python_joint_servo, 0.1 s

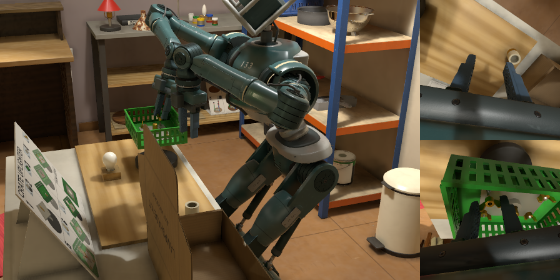R joints 119 30 -104 126 -89 70 -105, 379 -48 907, 33 13 -94, -36 93 0, 31. L joints 110 62 -85 114 -72 106 -109, 382 270 971, 0 -1 -100, -27 96 -1, 44. Torso joints 256. Base. Camera 783 1568 1522, -31 -87 -39, -94 34 0
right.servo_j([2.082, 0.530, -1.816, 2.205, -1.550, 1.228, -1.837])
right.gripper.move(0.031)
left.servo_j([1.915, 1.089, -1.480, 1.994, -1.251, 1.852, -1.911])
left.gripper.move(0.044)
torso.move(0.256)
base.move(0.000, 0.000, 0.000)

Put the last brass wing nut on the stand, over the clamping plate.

right.servo_j([2.075, 0.530, -1.823, 2.216, -1.565, 1.223, -1.823])
right.gripper.move(0.022)
